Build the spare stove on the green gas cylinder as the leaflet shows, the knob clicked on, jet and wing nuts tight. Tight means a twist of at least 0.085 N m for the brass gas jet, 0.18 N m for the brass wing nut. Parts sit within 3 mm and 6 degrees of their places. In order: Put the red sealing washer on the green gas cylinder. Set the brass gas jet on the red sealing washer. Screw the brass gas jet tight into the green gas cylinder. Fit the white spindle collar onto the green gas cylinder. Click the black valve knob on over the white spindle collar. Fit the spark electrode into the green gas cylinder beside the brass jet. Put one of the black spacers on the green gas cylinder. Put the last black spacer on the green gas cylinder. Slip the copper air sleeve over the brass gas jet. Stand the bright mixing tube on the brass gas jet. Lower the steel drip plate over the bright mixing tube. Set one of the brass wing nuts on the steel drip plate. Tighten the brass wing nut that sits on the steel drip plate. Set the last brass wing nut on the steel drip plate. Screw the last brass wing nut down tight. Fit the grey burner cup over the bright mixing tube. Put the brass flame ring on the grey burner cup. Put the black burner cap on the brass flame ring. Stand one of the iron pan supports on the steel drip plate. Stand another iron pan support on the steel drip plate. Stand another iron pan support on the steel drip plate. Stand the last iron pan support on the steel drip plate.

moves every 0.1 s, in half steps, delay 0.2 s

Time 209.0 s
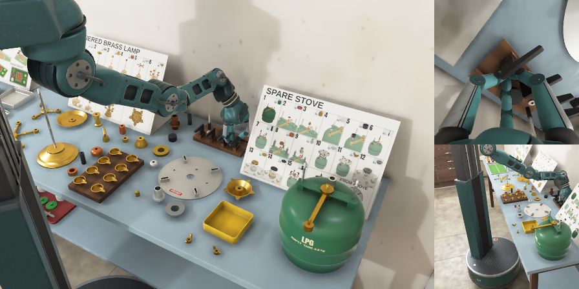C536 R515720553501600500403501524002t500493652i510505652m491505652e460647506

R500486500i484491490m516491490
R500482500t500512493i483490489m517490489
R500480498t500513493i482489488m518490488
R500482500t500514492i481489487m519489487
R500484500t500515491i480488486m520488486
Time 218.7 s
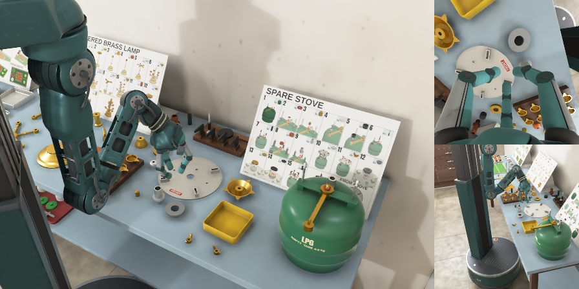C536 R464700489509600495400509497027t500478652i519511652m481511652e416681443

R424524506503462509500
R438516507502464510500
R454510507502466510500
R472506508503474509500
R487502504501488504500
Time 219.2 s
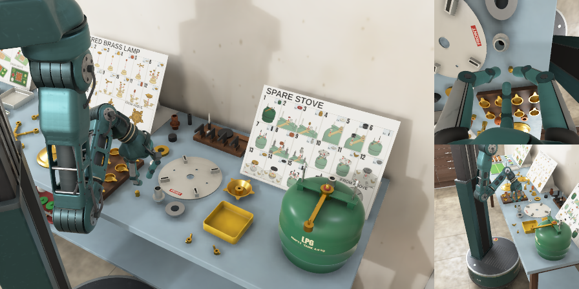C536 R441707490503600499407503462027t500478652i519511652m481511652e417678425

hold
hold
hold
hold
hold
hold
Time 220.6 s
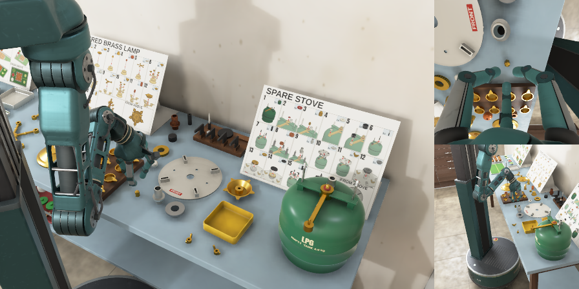C536 R438709491500600500412500453027t500478652i519511652m481511652e417677422

R500542498
R500542500
R500536500
R500528500
R500516500
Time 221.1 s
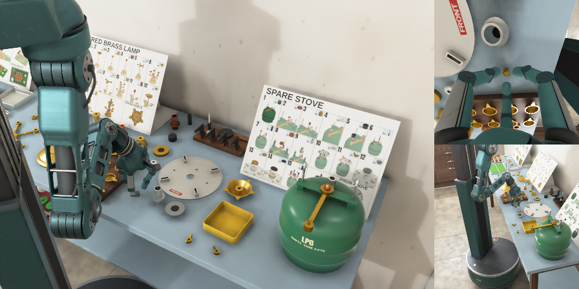C536 R438720491500600499411500455027t500478652i519511652m481511652e417676419

hold
hold
Rt500503500i498499500m502499500
Rt500505500i496498500m504498500
Rt500505500
Rt500505500i496498500m504498500
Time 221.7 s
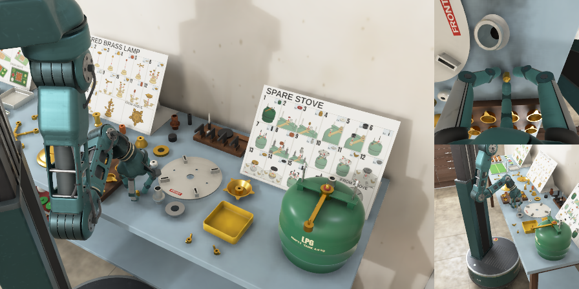C536 R438724491500600500411500455026t500479652i519511652m481511652e417675418

Rt500505500i496498500m504498500
Rt500505500i496498500m504498500
Rt500505500i496498500m504498500
Rt500501500i496498500m501500500
Rt500502499i498499499m503498499
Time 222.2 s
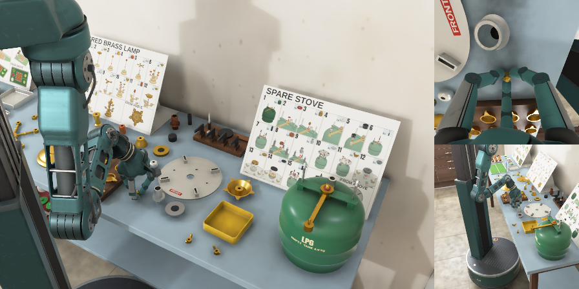C536 R438723491500600500411500455013t500487653i513508652m486508652e417675418

Rt500506497i494496496m507496496
Rt500508495i491495494m510494494
Rt500507497i493496496m508495496
R500498500t500506497
R500492500
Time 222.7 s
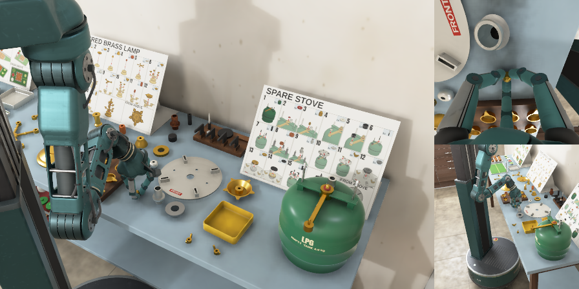C536 R438723491500600500411500455009t500488652i511507652m488507652e417675418

R500484500
R502476500500504500500
R506466503500508500500
R521456507500514500500
R541448512500518500500
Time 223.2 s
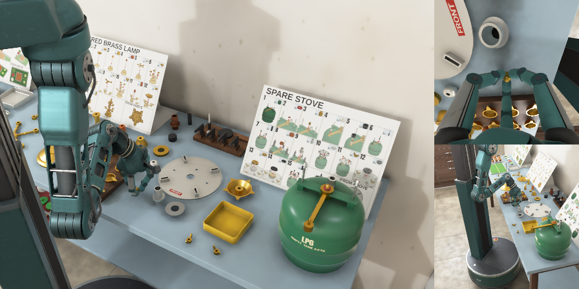C536 R438719491500600500410500457009t500488652i511507652m488507652e417675419

R564444520500522500500
R583444525498526500500
R599446528498526500500t500507497i492495496m509494495
R609446527498524498500t500508496i491495495m510494494
R612448521498522498500m511493494
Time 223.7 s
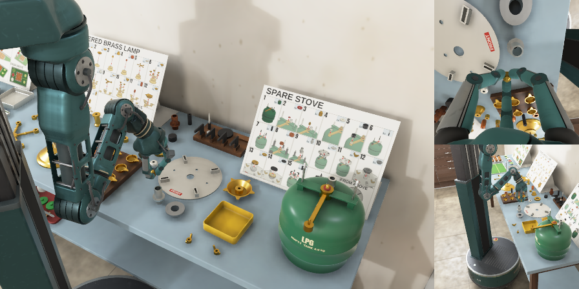C536 R454705496499600500403499476009t500488652i511507652m488507652e414680436

R613448518500520500500
R613448516500520500500m510494494
R614446512498520498500t500508496
R613446505498520498500
R611444499500520498500
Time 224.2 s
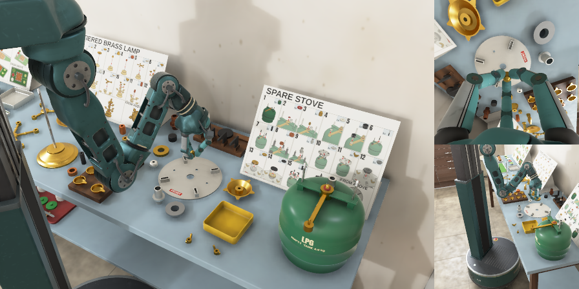C536 R485690501499600500400499496009t500488652i511507652m488507652e432679464

R609442491500520498500
R608440482500520498500
R605440474500520498500
R603440465500520498500
R598442457498522498500
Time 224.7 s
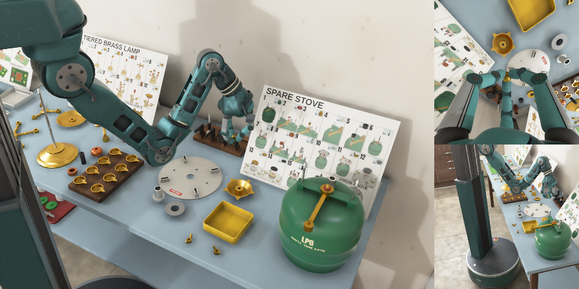C536 R515675499499600500401499515009t500488652i511507652m488507652e458667477

R593442446498522498500
R589444435500522498500
R582446426500524498500
R576452417500524498500
R571460408500526498500
